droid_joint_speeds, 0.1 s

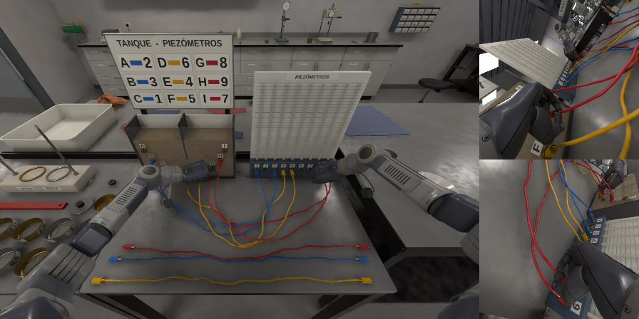R joints 52 78 -96 56 111 -54 -104, 630 -342 48, 45 -22 -87, 8 98 -21, 0, tips 19 38 107, 20 50 108, 7 45 62, -10 44 55, -22 42 50. L joints 41 53 -70 57 123 -53 -106, 630 109 66, 45 -45 -77, -8 84 -54, 0, tips 15 -39 106, 20 -52 108, 6 -46 62, -10 -44 55, -22 -42 50. Torso joints 553. Base. Head 0 41. Camera 119 -1 622, 75 0 -66, 0 -100 0

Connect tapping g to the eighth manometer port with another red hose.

[0.00, -0.02, -0.01, 0.01, -0.04, 0.09, 0.07, 1.00, 0.000, 0.000, 0.000, 0.000, 0.000, 0.000, 0.000, 0.000, 0.000, 0.000, 0.000, 0.000, 0.000, 0.000, 0.000, 0.14, 0.01, -0.27, 0.27, -0.11, 0.49, 0.50, 1.00, 0.000, 0.000, 0.000, 0.000, 0.000, 0.000, 0.000, 0.000, 0.000, 0.000, 0.000, 0.000, 0.000, 0.000, 0.000, 0.007, 0.000, 0.000, 0.00, 0.00, 0.00]
